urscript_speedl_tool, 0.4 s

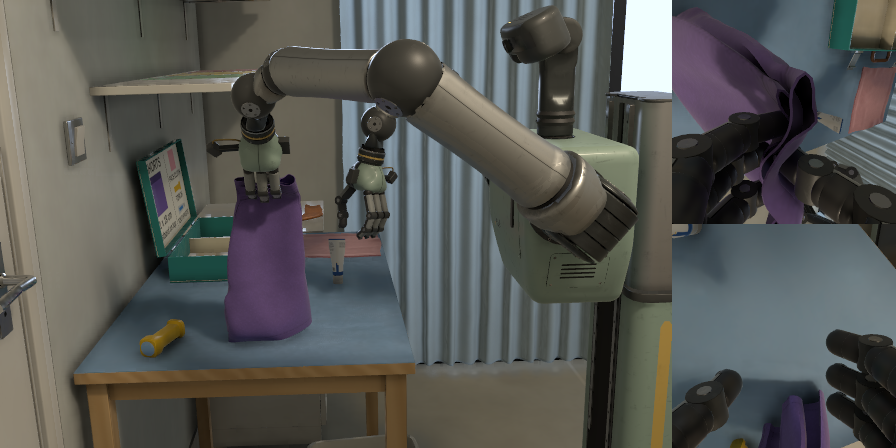R 32 384 1530, -24 97 0, 72 17 -67, 53, tips 0 -36 145, 23 35 147, 0 35 147, -23 35 147. L -144 257 1344, -2 80 60, 0 -60 80, 2, tips 0 4 142, 23 -5 145, 0 -16 148, -23 -5 145. Base. Camera 1352, -1 24 97, 100 3 0

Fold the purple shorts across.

speedl(in_tool([0.000, 0.000, 0.000, 0.00, 0.00, 0.00]), a=5) # right
rq_move(149) # right
set_thumb([0.000, 0.000, 0.000]) # right
set_index([0.000, 0.000, 0.000]) # right
set_middle([0.000, 0.000, 0.000]) # right
set_ring([0.000, 0.000, 0.000]) # right
speedl(in_tool([-0.003, -0.059, 0.017, 0.10, 0.00, 0.00]), a=5) # left
rq_move(255) # left
set_thumb([0.000, 0.000, 0.000]) # left
set_index([0.000, 0.000, 0.000]) # left
set_middle([0.000, 0.000, 0.000]) # left
set_ring([0.000, 0.000, 0.000]) # left
set_base([0.000, 0.000, 0.000])
